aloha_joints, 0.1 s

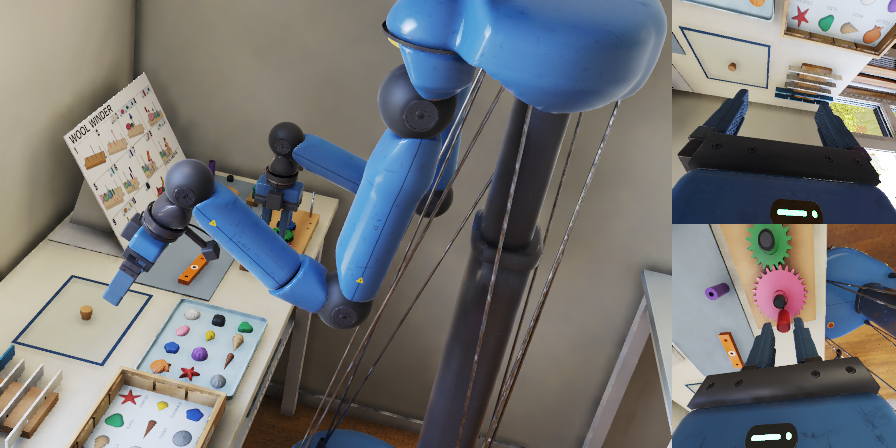R joints -2 -13 120 0 -107 -88, 347 -204 101, 0 0 -100, -100 0 0, 29. L joints 13 2 129 6 -106 -10, 482 285 248, 43 0 -90, 0 100 0, 94. Torso joints 706. Base. Camera 31 1371 1071, 10 -86 -50, -97 -20 15
[0.222, 0.039, 2.249, 0.098, -1.856, -0.176, 1.00, -0.043, -0.234, 2.097, -0.001, -1.861, -1.527, 0.30, 0.706, 0.000, 0.000, 0.000]

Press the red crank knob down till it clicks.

[0.222, 0.039, 2.249, 0.098, -1.856, -0.176, 1.00, -0.043, -0.231, 2.103, -0.001, -1.871, -1.527, 0.30, 0.706, 0.000, 0.000, 0.000]
